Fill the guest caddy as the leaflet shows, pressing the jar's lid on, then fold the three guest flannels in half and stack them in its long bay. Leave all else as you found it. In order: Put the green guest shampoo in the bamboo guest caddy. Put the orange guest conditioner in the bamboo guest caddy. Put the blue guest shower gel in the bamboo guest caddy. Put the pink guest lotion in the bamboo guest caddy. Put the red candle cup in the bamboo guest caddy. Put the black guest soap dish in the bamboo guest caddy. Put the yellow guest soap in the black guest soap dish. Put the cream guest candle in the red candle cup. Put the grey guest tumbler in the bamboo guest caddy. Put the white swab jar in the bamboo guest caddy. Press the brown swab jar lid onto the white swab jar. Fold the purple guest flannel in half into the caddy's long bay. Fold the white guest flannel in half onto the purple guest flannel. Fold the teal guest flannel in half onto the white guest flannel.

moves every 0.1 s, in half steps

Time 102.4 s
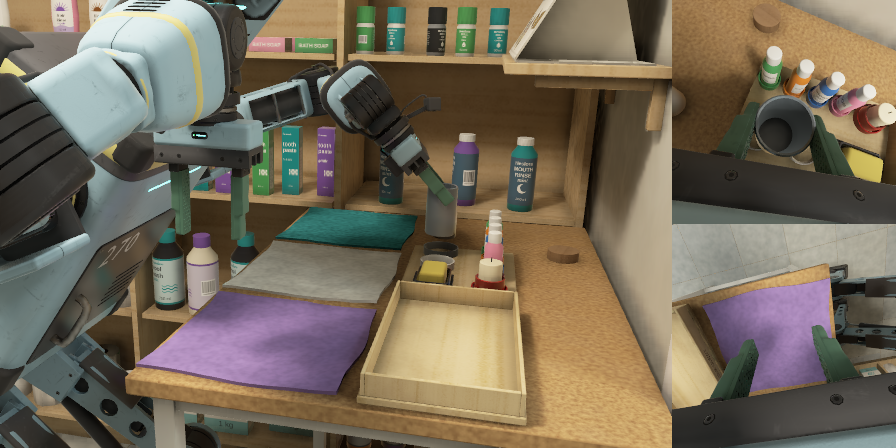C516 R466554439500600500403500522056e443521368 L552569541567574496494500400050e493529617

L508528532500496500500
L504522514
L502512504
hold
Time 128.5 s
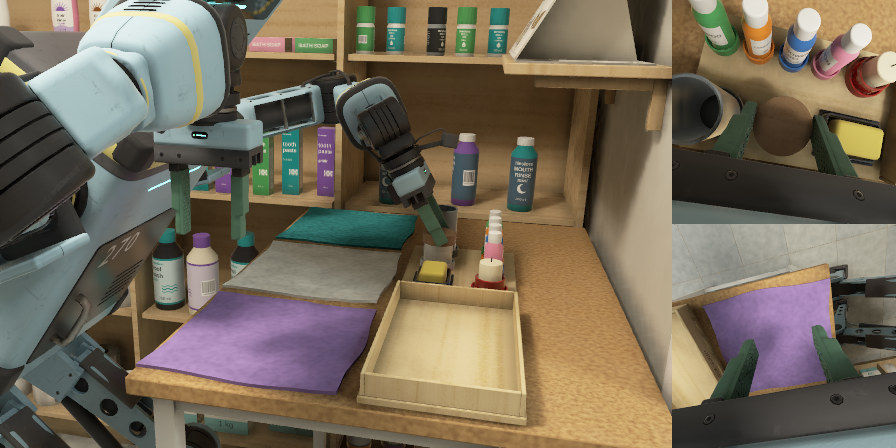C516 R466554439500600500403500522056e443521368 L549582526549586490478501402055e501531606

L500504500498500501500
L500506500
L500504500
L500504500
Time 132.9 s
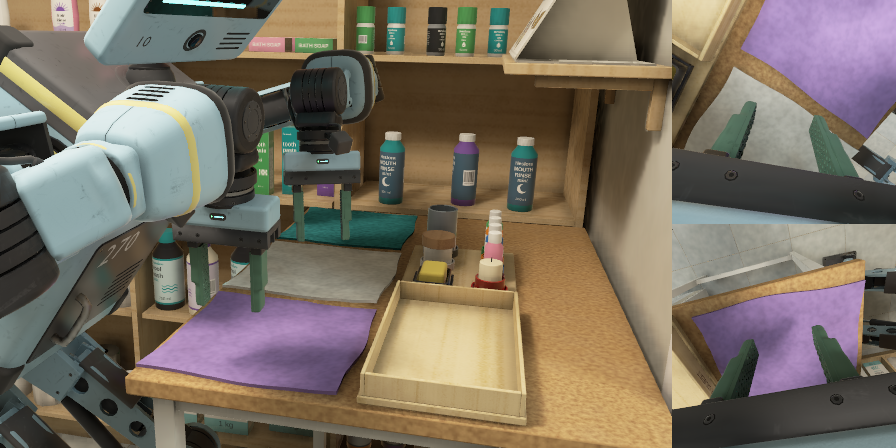C516 R472575435502600508403500522056e438535362 L497574494504599484401502489056e511522578

R502514499 L465516476508532503500
R503514501 L468516477510532502500
R504514500 L470516478509532500500
R502516499 L473522479507530501500e504502461
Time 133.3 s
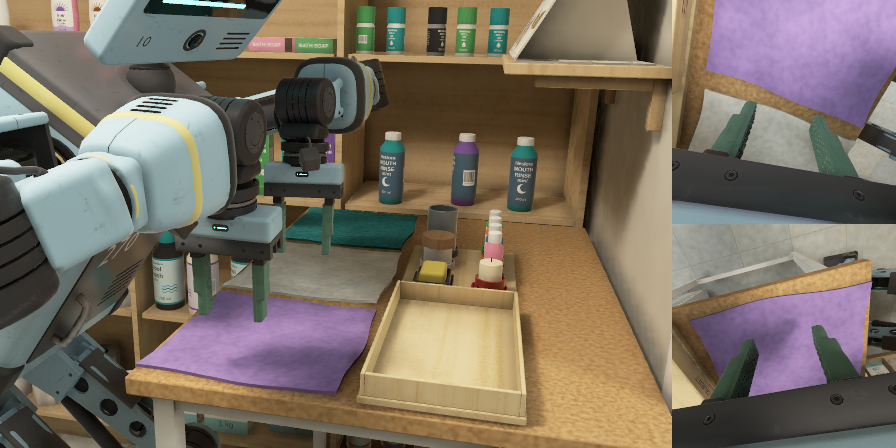C516 R473578435502600508403500522056e438537362 L490578489499599490401501514056e513523568

R503532501e497506497 L479536483504520500500
R503548501 L485546485
R501544502 L489542490
R499532503 L496530495
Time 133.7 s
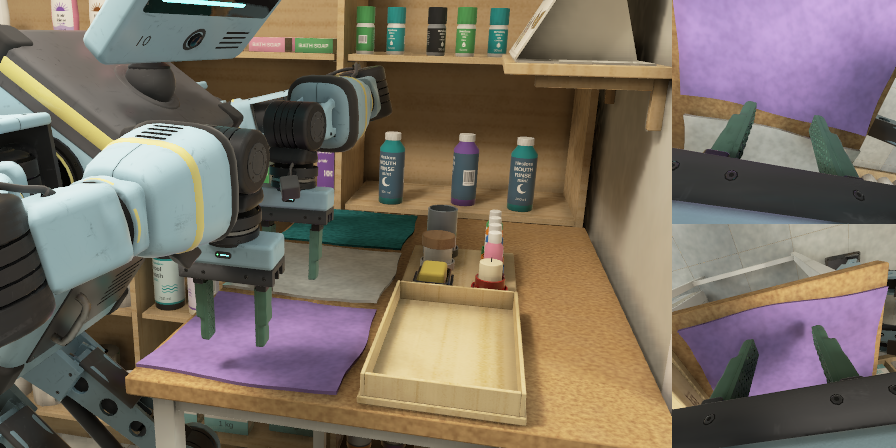C516 R473586435501600508403499522056e438540362 L486586485498600492403500522056e514526562

R501514502 L499514498
hold
hold
R500504500 L502504499
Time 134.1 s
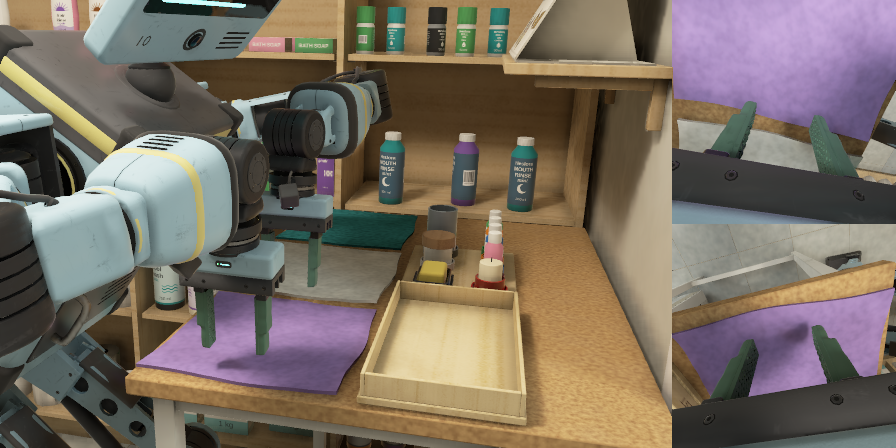C516 R473588436502600509403500522056e438541362 L486588485498600492403500522056e514527562

R502508499 L502510499
R502514499500498500500 L500516500
R503518501 L500522500
R501520502 L500526500
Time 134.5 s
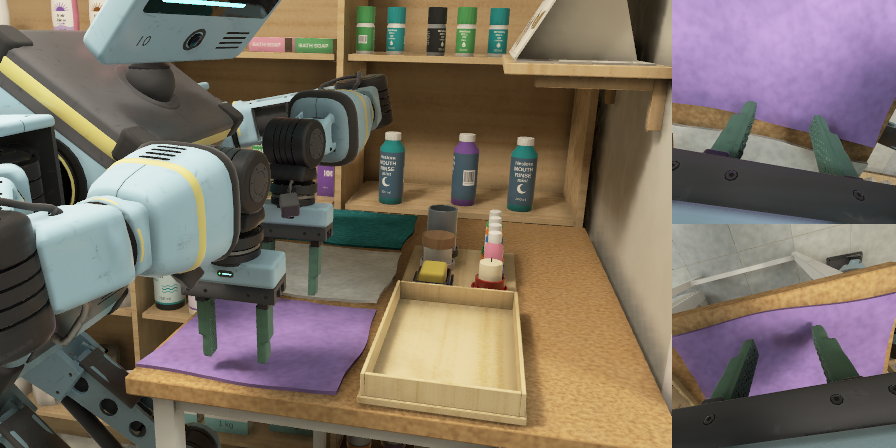C516 R474592436502600508402500522056e438542362 L486592485498600492403500522056e514529561

R501520502499500498500 L500526500498498501500
R503518501 L500522500
R503514501 L500516500
R502510499 L500512500
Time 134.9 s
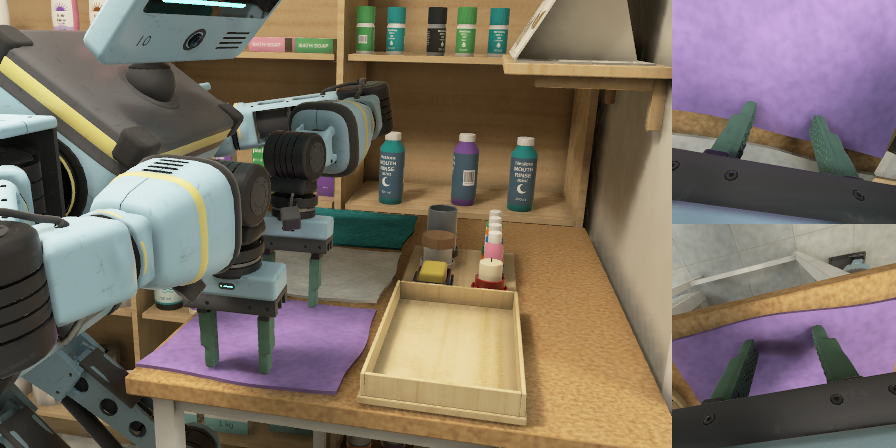C516 R474595436502600508402500522056e439544362 L486596485498600491402500521056e515532562

R500506500 L500508500
R500504500
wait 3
L500502500
R500502500 L500504500
R500504500
L500504500
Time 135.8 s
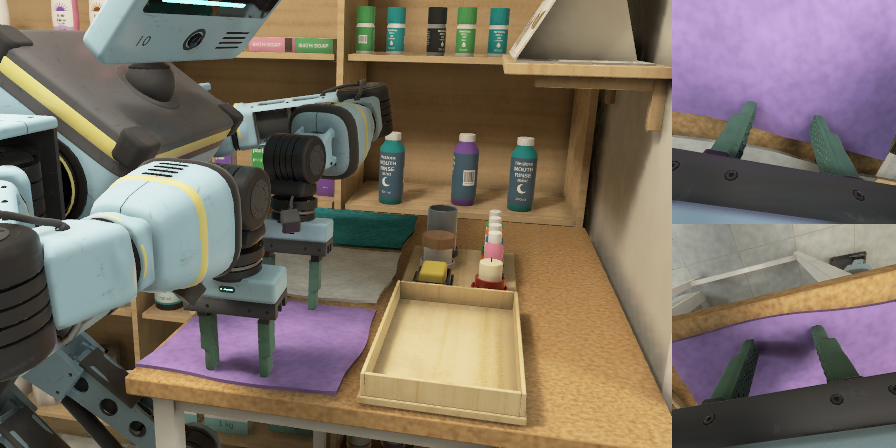C516 R474596436502600508402501522056e439545362 L486597485498600491402500521056e515533561

R500504500
L500506500
hold
R500506500
hold
R500504500
L500504500
hold
R500506500500500500494 L500506500500500500495
hold
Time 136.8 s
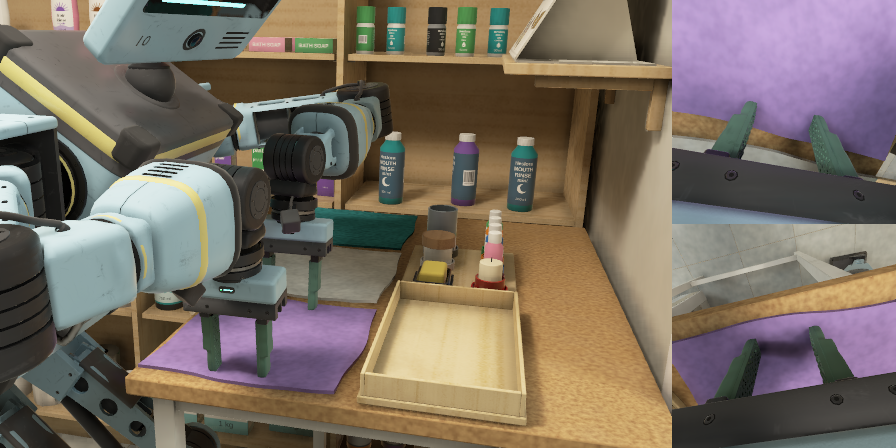C516 R474596436503600508402501522051e439545362 L486597485498600491402500521052e515533561

R500504500
L502504499
R500506500501500502495 L502504499500500500494
L502506499
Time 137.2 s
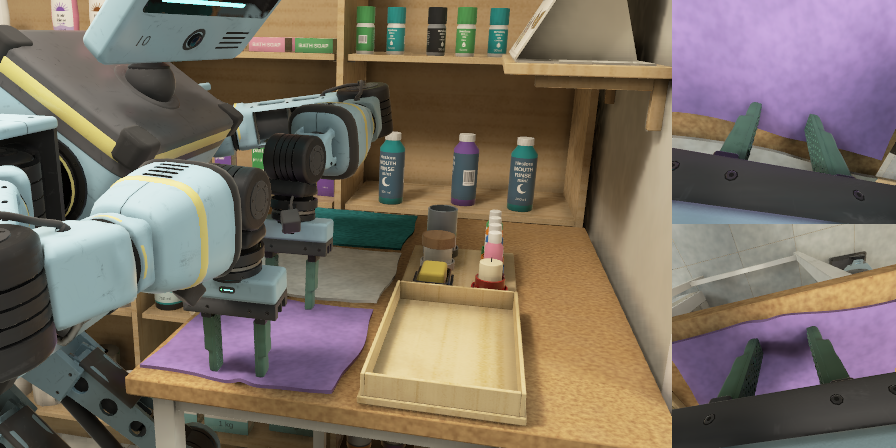C516 R474596436502600508402500522047e439545362 L486597485498600491402500521046e515533561

R500504500500500500500
hold
R500506500500500500494 L500504500500500500494
hold
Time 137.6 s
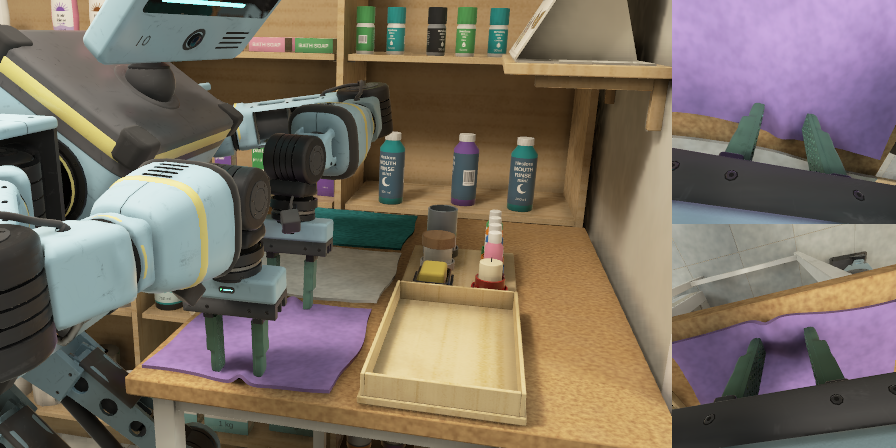C516 R474596436503600508402501522041e439545362 L486597485498600491402500521041e515533561

L500506500
hold
R500504500500500500494 L500506500500502500495
hold
R500506500
hold
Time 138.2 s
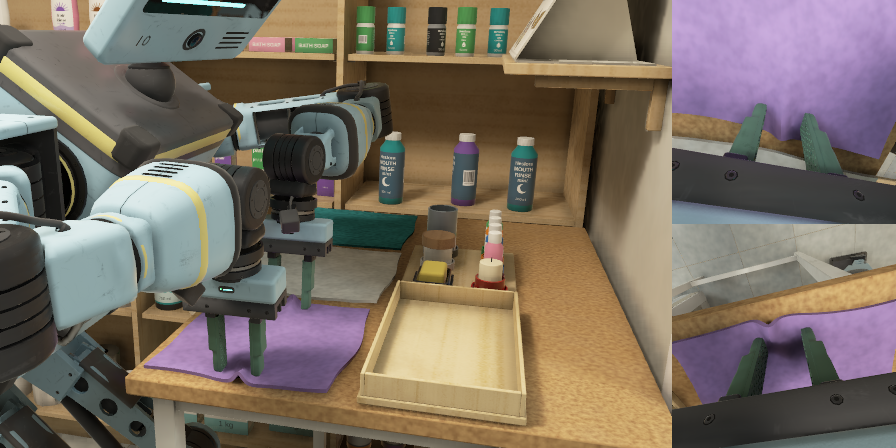C516 R474596436503600508402501522036e439545362 L486597485498600491402500522036e515533561

R500506500501500502495 L502504499501500502494
hold
L502506499
hold
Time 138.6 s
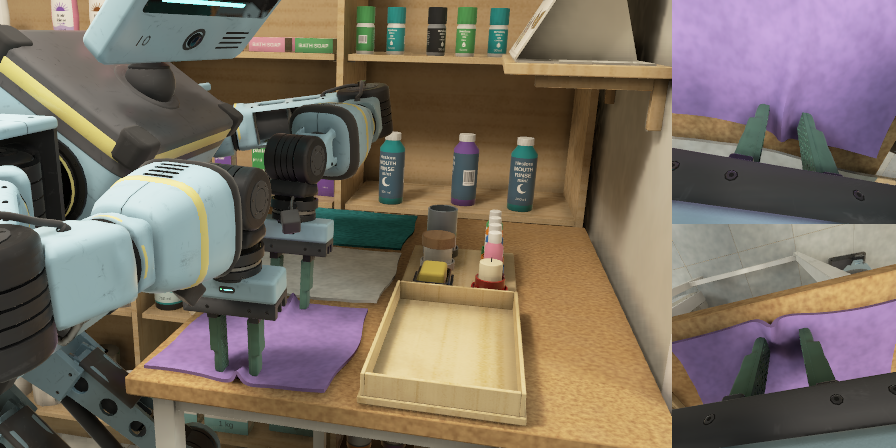C516 R474596436502600508402500522032e439545362 L486597485497600491402499522031e515533561

R500504500500500500494 L502506499500500500494
hold
R500506500
hold
R500506500500500500494 L500506500500500500495
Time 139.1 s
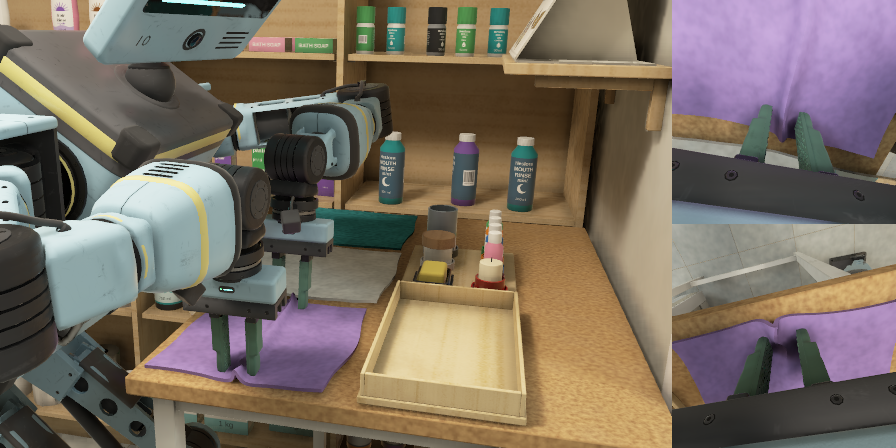C516 R474596436502600508402501522026e439545362 L486597485497600491402499522026e515533561

hold
hold
hold
R502504499502500499494 L501504502500500500494
hold
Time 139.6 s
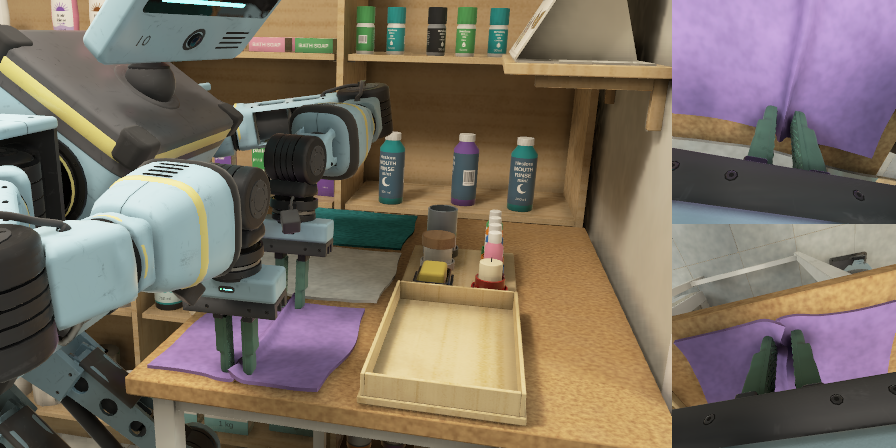C516 R474596436503600508402501522016e439545362 L486597485498600491402500522016e515533561

R500506500501500502500 L500506500
hold
R500506500500500500494 L500506500502500499494
hold
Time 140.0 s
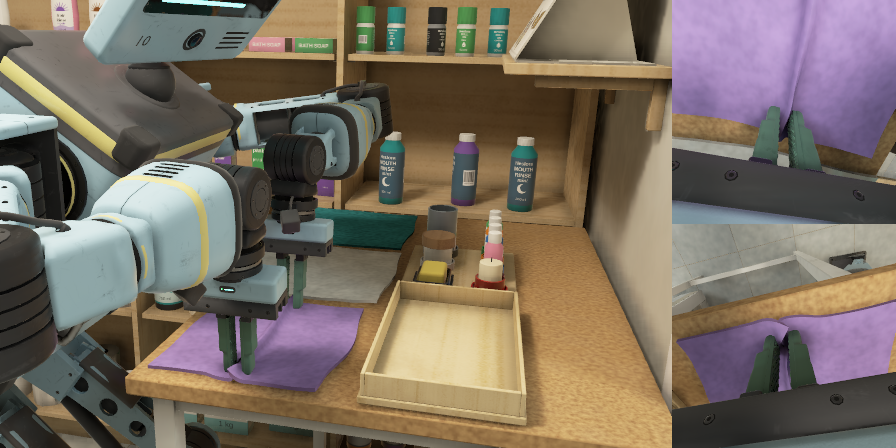C516 R474596436503600508402501522011e439545362 L486597485498600491402500522011e515533561

hold
hold
R500506500501500502496 L501504502500498500497
L500506500500500500497
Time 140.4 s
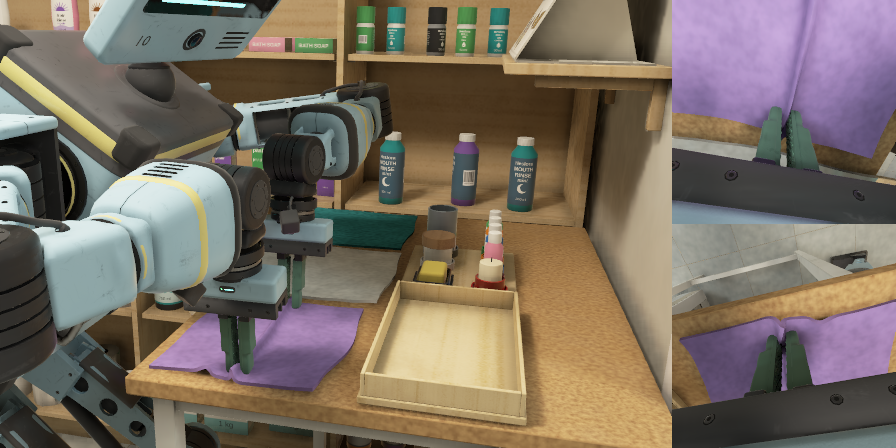C516 R475596436503600508402501521007e439545362 L486597485498600491402500522007e515533561

R497504499 L502506499
R497506499
hold
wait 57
R497498499 L501496502
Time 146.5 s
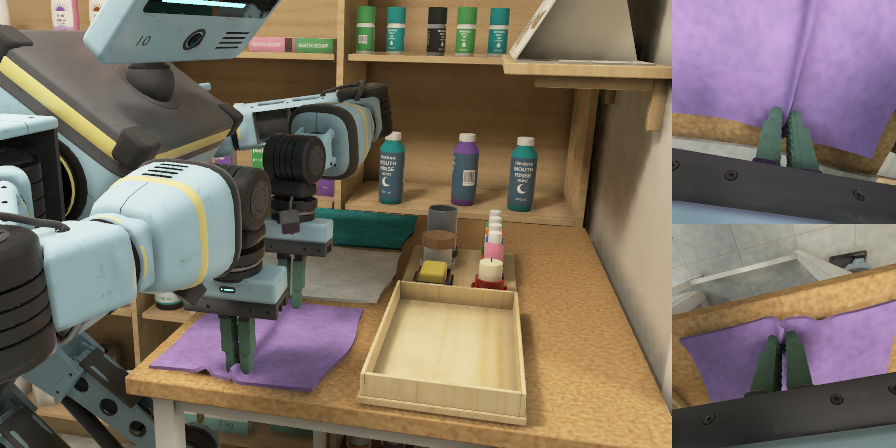C516 R475596436503600509402501521006e439545362 L486597485498600491402500522007e515533561

R497488499 L501486502
R500474500 L500472500500498500495
R502460499 L500460500
R502452499 L501454502
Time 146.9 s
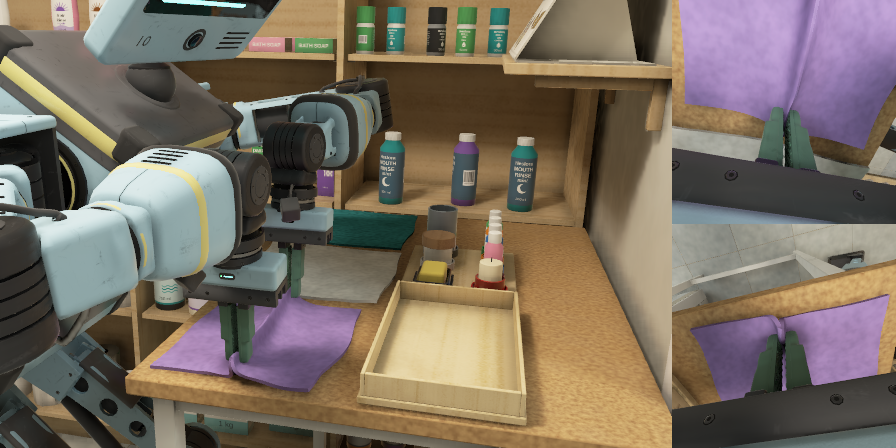C516 R474591436502600509402500521006e439543362 L486592485498600491402500521004e514530562

R502450499498502501500 L501450502
R503450501 L501448502
R504450500 L503450501
R504450500501500502500 L504450500
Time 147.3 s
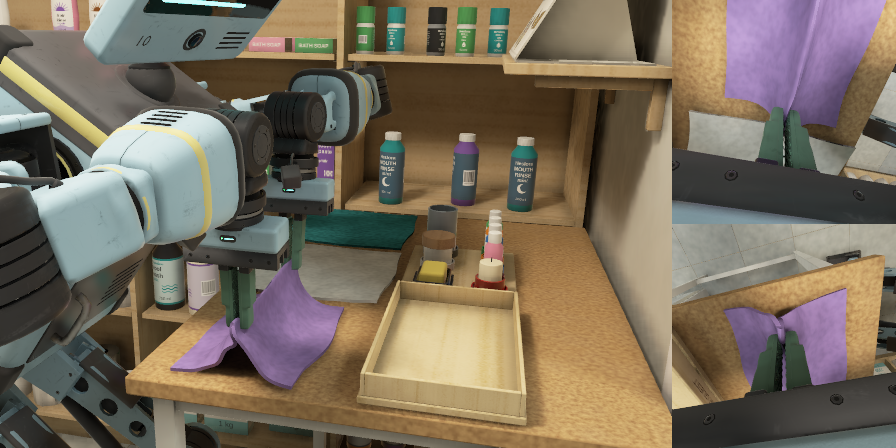C516 R475580436502600508403500522006e440538363 L487581485498600491402500521004e513525563

R506450499 L504452500
R508450499e503470507 L506452499
R508452499 L508452499e490470502
R512452497 L513450499
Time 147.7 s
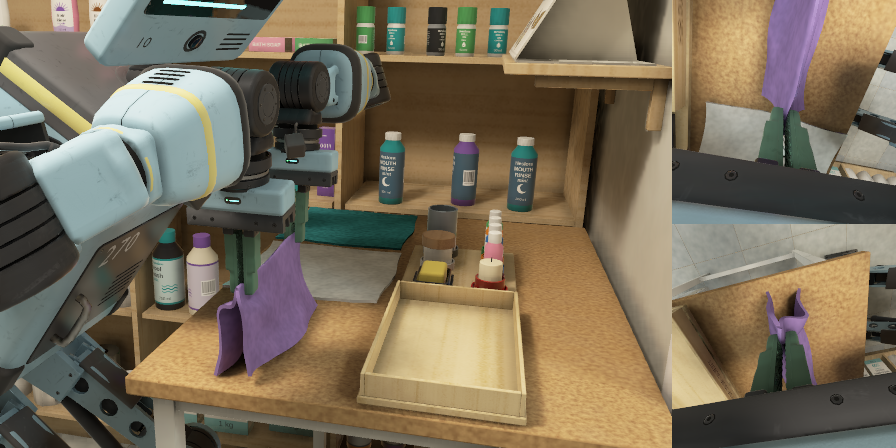C516 R476569436501600509403499522006e441533364 L488570485498600491402500521004e512520563

R518454496 L517452499
R526458495 L525458497
R531460495 L529462496
R529468496 L528468494
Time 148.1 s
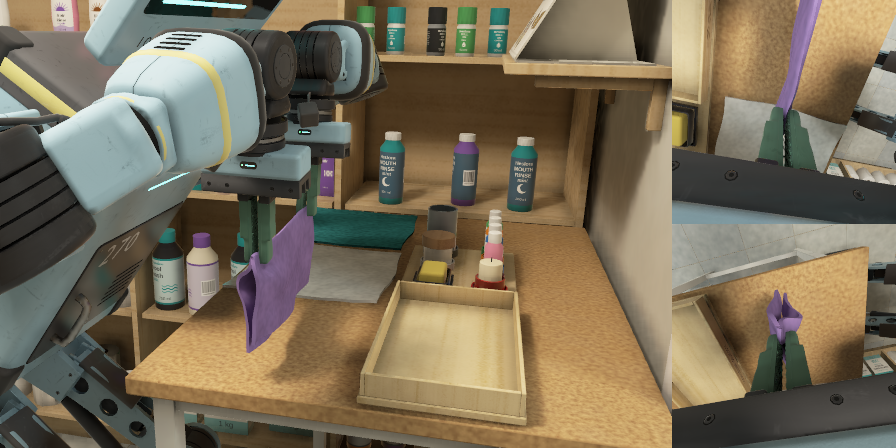C516 R481559435501600509402499522006e444529366 L493561484498600491402500521004e510516564

R522476495 L523474496
R515482495 L516482497
R510488498 L510490498
L504496500
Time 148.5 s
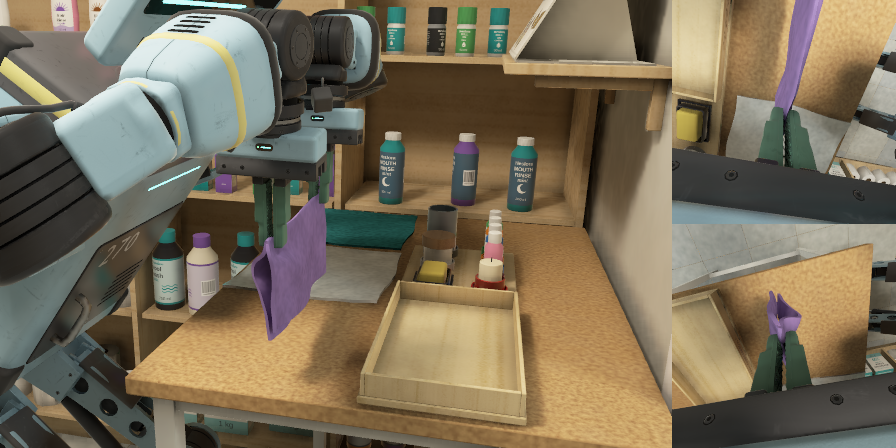C516 R485555435501600509402499522006e446527368 L497557484498600491402500521004e510515563

R502500499
hold
hold
hold
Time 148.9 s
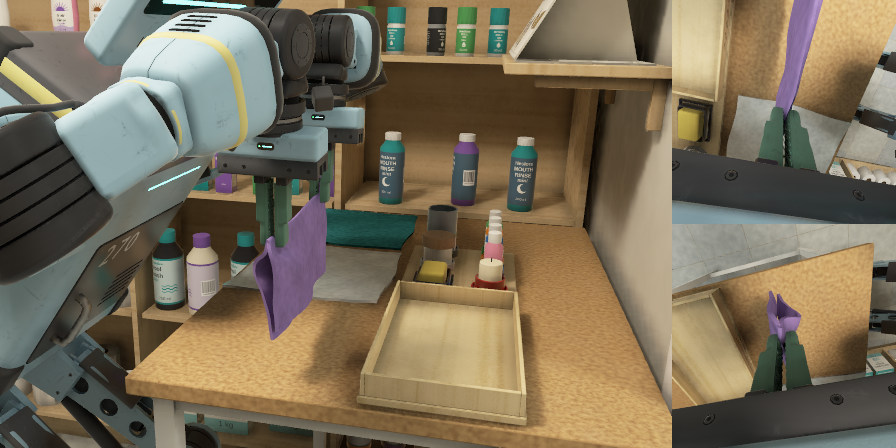C516 R485555435501600509402499522006e446527368 L497556484498600491402500521004e510515564

hold
hold
hold
hold
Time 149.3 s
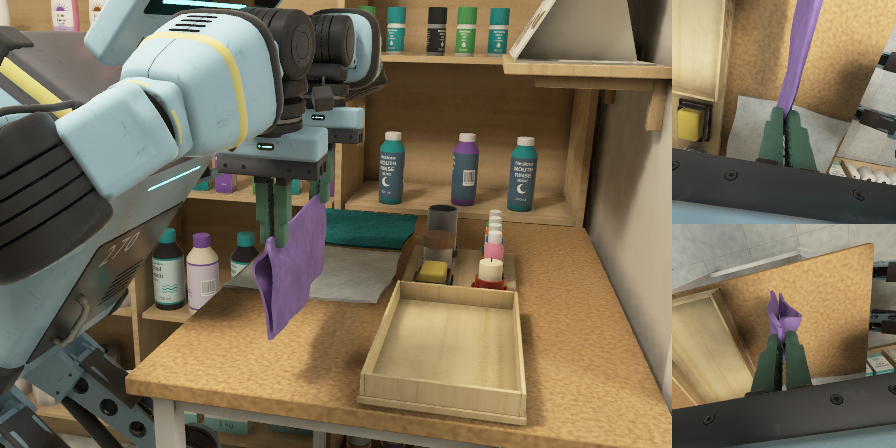C516 R485555435501600508402499522006e446527368 L497556484498600491402500521004e510515564

R514498496499500498500 L514498496499500498500
R528498494498500495500 L528498494500502496500
R547498492499500492500 L549498491499502494500
R561496490498500490500 L564496487498500490500
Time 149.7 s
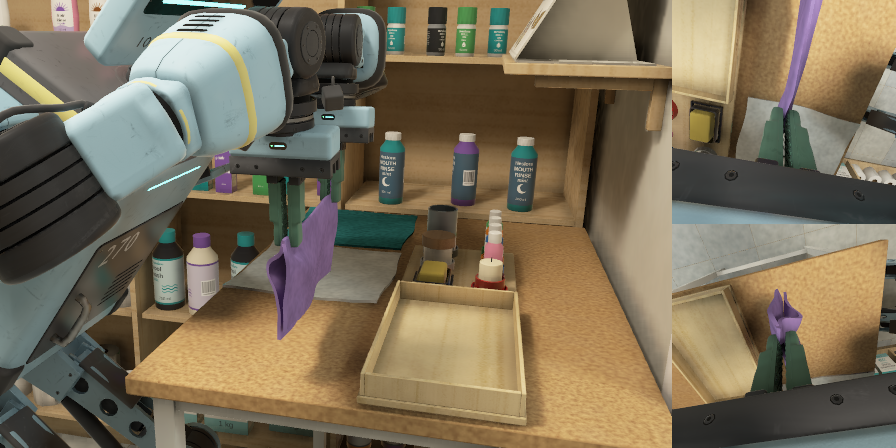C516 R491555434505600508403503522006e448528369 L502556483500600491403502522004e510515563

R571496488498500490500e518498512 L572494485497500488500
R575496486497500488500e520494515 L576494483499500487500e499496492
R574496484497500488500e522496514 L577496485498500486500e498496490
R575498486496500486500 L578496483496500486500e500500489
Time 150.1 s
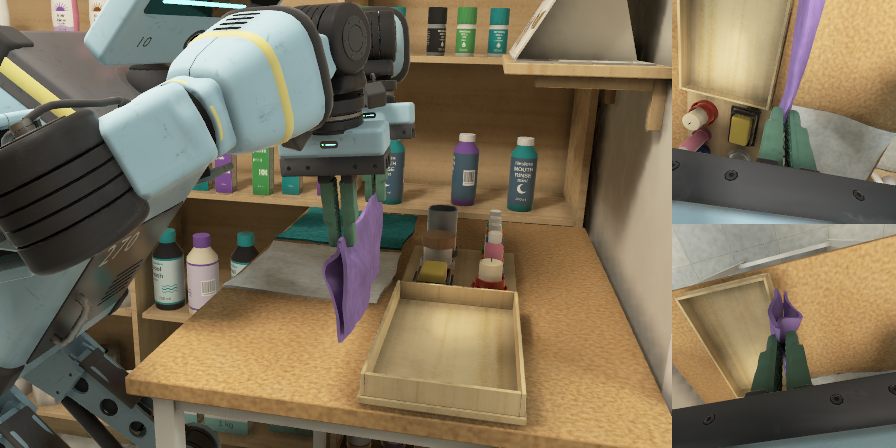C516 R506554431512599506403511522006e453527372 L518555479509599490403511522004e510515561

R577500485496500486500 L578500483496500486500
R578500483496500486500 L577500481496500486500
R577502481497500488500 L577500481496500486500
R576502483497500488500 L577502481496500486500
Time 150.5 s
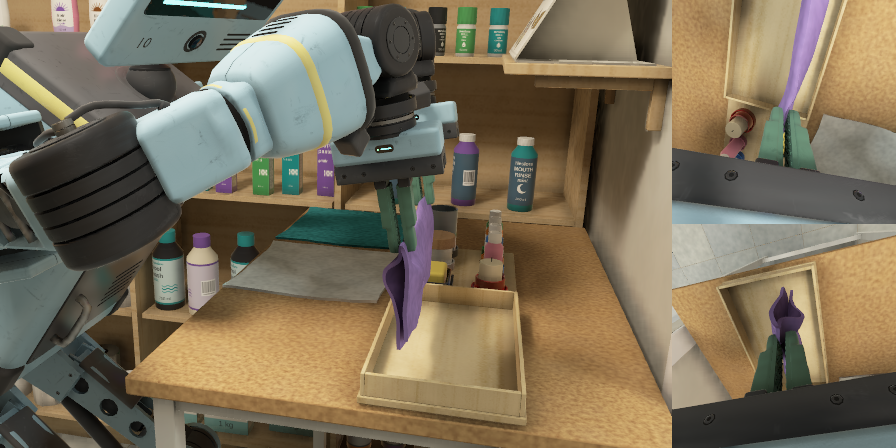C516 R523554427521598504404520522006e458528376 L535555476517598487404519522004e510517557

R576502483498500486500 L578502483498500486500
R578506483498500486500 L577504481496500486500
R573516482496500486500 L572514481496500486500
R568528485496500486500e515506513 L567528483496500486500
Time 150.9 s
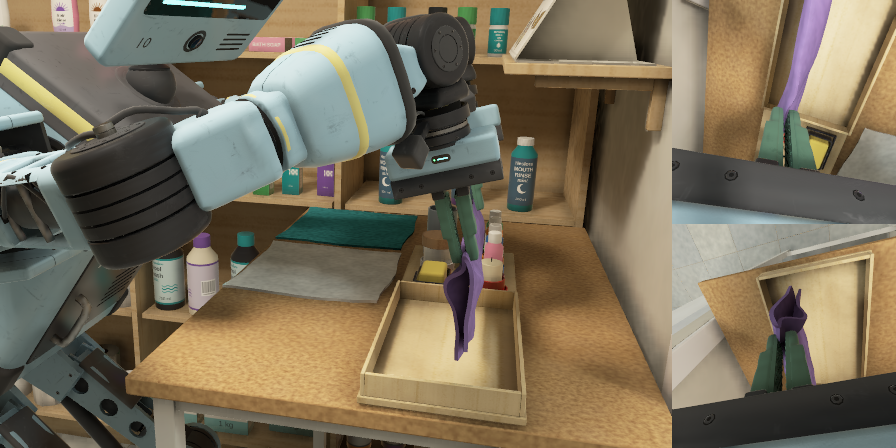C516 R539555424530596502407528521006e463529380 L551557472525596485406528522004e511519551

R548546489497498488500e504516500 L548546489496500486500
R522558495497498488500 L524558494497500488500
R496556502499500487500 L496554500497500488500
R478542505499500487500 L478542505498500490500
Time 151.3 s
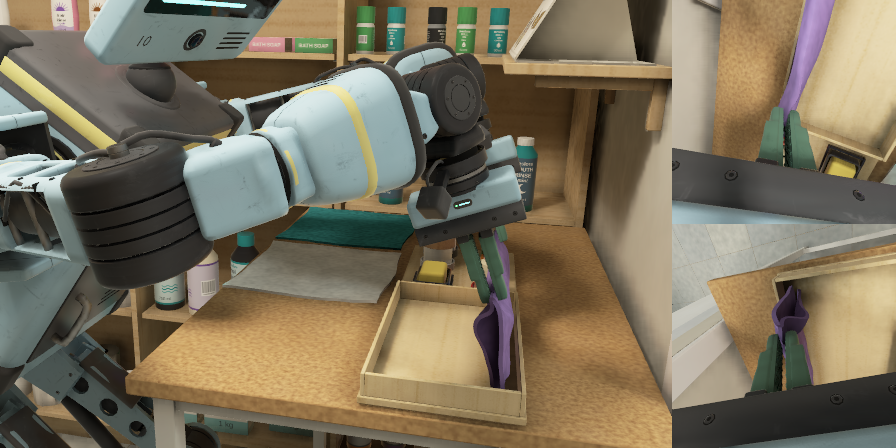C516 R545566422537593500409537520006e463534379 L557568471533593484409536521004e513524552

R476524506499500492500 L476524506499500492500
R483514506498500495500 L484516503498500495500
R492508501 L492508501
L498502501
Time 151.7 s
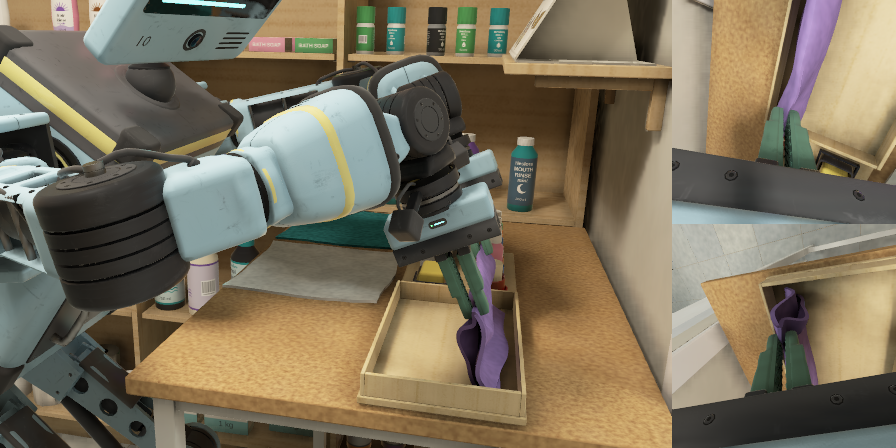C516 R541570423542591499411541520006e459536376 L553571472537591482411541520004e513526556

R500500500
hold
hold
R496502502 L496504502501500497500
R492508501 L492508501
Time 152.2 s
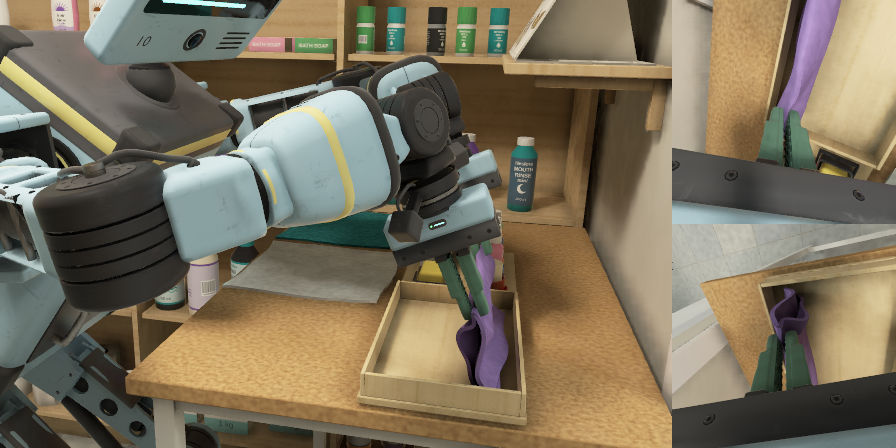C516 R541570423542591499411541520006e459536375 L553572472538591483411541521004e513525556

R487514501501500497500 L488514503498500496500
R484518503 L483520506498500496500
R480520505498500496500 L481522506500500496500
R478522505498500496500 L478522505500500496500
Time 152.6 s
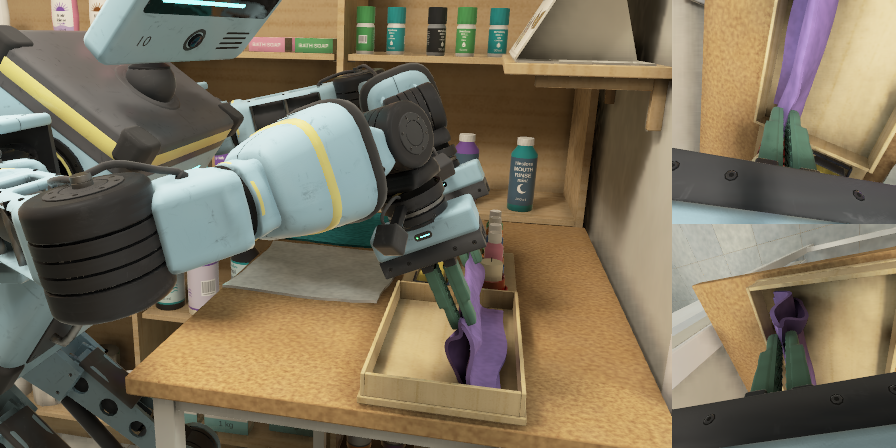C516 R538574424543590499412543520006e457538373 L550575473540590482412543521004e514527558

R478522505 L478522505e500502511
R480522505501500497500 L478524505498498496500e500498509
R478522505500500496500 L480524505e500502511
R478520505 L480522505500500496500
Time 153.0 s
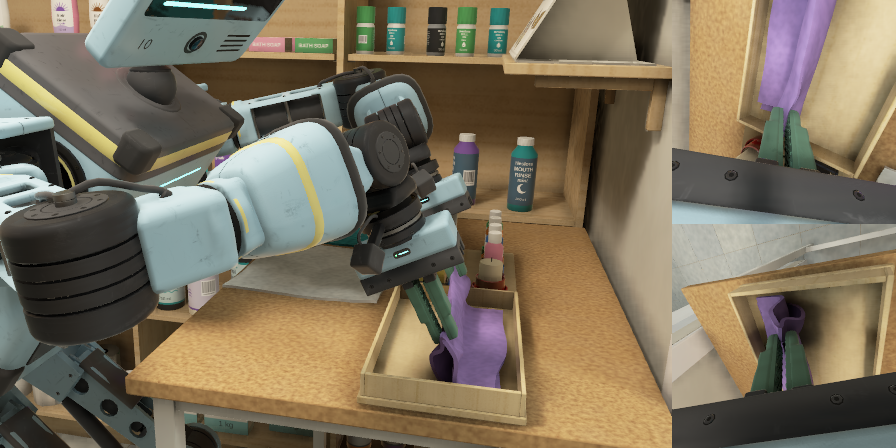C516 R533578425546589499413545520006e454541371 L545580474542589482413545519004e514527560

R478524505 L478524505
R480526505 L478526505499500498500
R477526504499500498500 L478526505499500498500
R478524505 L480524505
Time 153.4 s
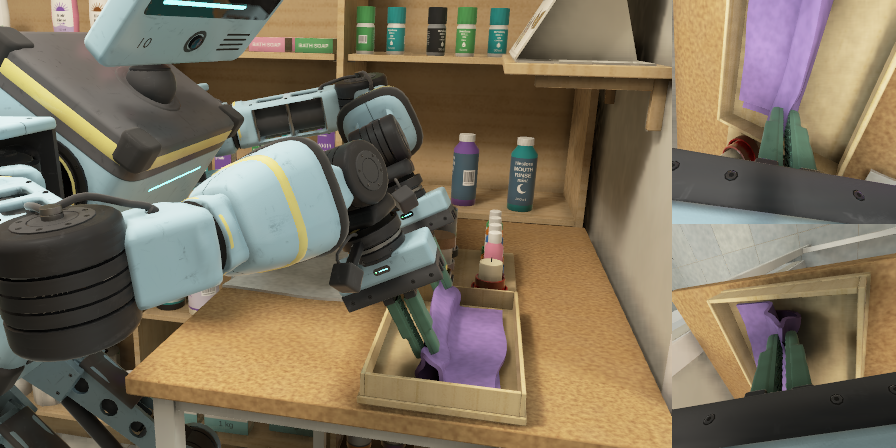C516 R529584426547588499413546520006e452543369 L541586475544588482414547520004e514529561

R478524505 L480524505499500498500
R480524505 L481524506
R482520504 L483522506
R486516504 L486516502
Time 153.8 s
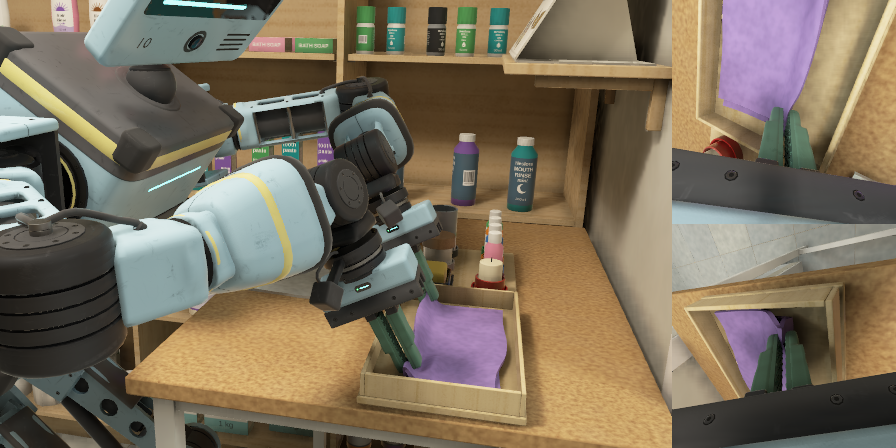C516 R524589427547588499414546520006e450546368 L536591476544588481414547519004e515531562

R490512502 L490512502
R494508501 L494508501
R496506502 L498504501
hold
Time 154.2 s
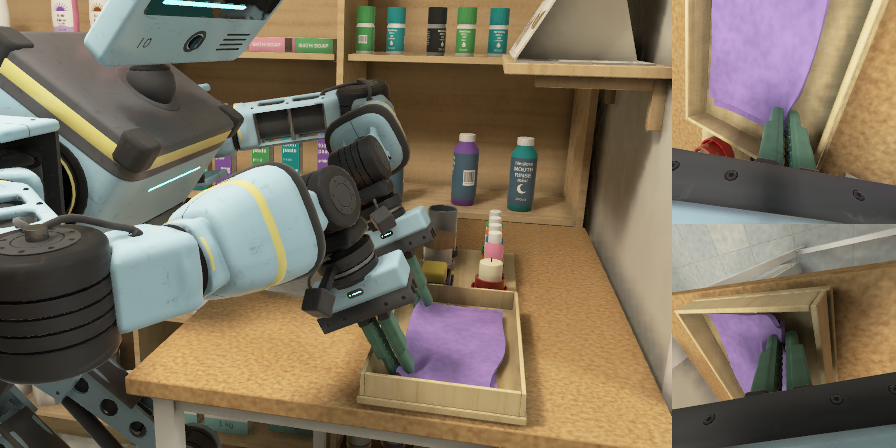C516 R523590428547588499414546520006e449546367 L535592476544588481414547520004e515532562

hold
hold
R500500500499500498513 L500500500500500500515
hold
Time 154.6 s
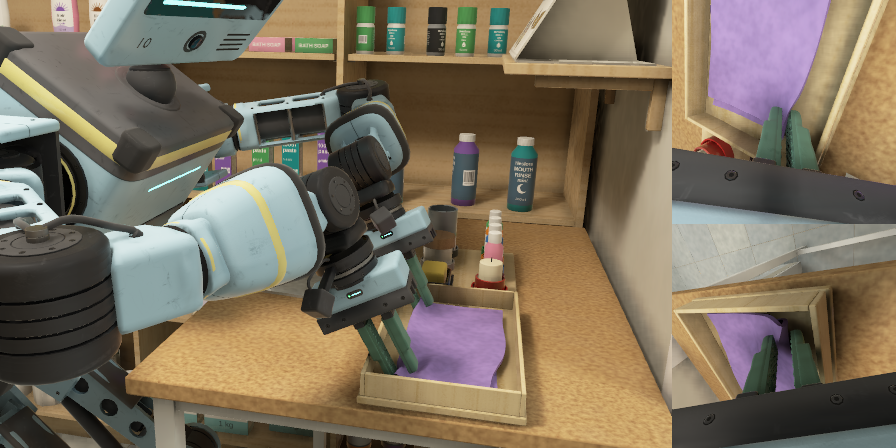C516 R523591428548588498414547519019e449546367 L535593476544588481414547520013e515532562

hold
hold
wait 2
R497494499e497488499 L496494502
R494486501 L492486501
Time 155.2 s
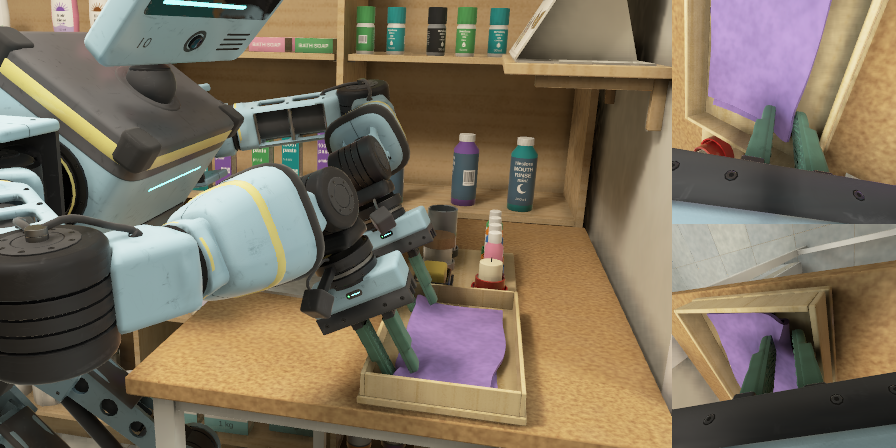C516 R523590428548588498414547519019e449546367 L535592476544588481414547520019e515532562

R489476500 L487476501
R486470502501500502503 L484470503501500502503
R484464503502500504500 L484462503
R482462504501500506500 L482462504500500504500
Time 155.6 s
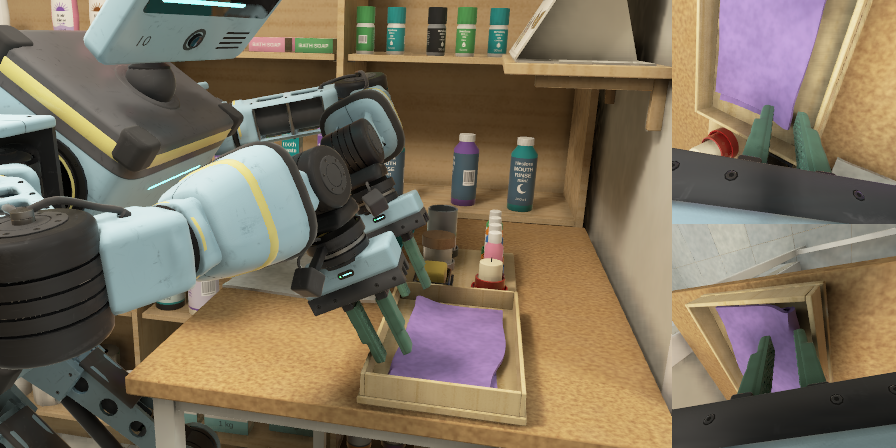C516 R520584428547588499413546520022e448543367 L532586477544588481414547520022e514528563

R482462504501500506500 L480462505501500506500
R481462506501500506504 L481464506503500507503
R485466505502500505500 L483468506502500505500
R488474503502500505500 L486474504502500505500
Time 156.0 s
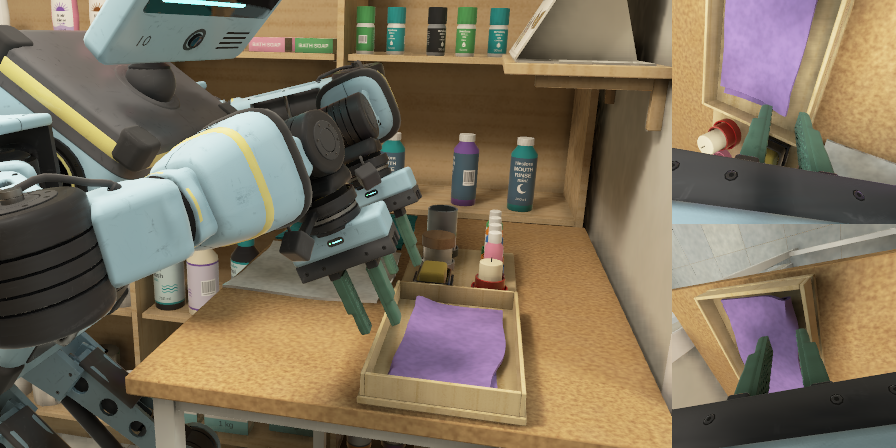C516 R516576429543590500412542520026e448539367 L527578478540590482412543520025e513524564

R492484501 L492482501
R495488502 L496488500
R496494502
L498498501
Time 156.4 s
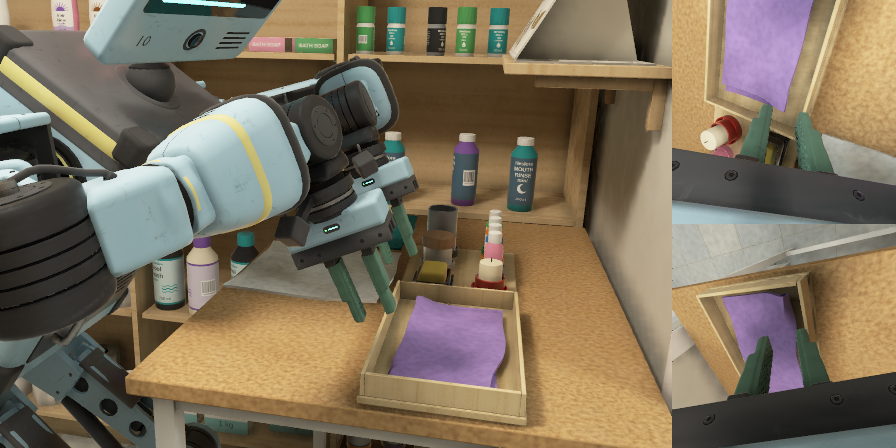C516 R514573429542591500411541520026e448538367 L526575478538591483411541520025e513523564

hold
L500500500498500501500
hold
hold
